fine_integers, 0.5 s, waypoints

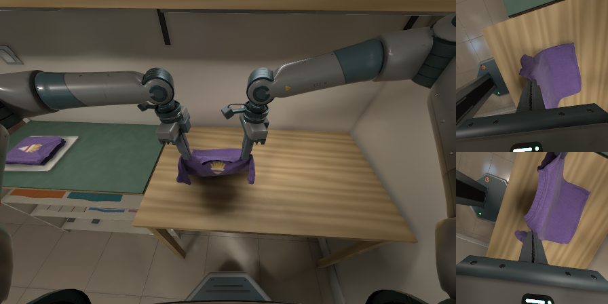R 530 -59 232, -2 9 -100, 98 17 0, 3. L 531 149 232, -1 -9 -100, 98 -18 0, 3. Base. Head 0 48. Camera 135 1 693, 67 0 -75, 0 -100 0
52984,-5894,23216,-19746,-23522,-876,277,53068,14908,23206,23644,19735,-1026,264,0,0,0,16,8369

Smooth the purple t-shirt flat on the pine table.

51187,-5929,22038,-19958,-24058,-1435,513,51329,14894,22013,23535,19417,-264,303,7,1,0,32,8366
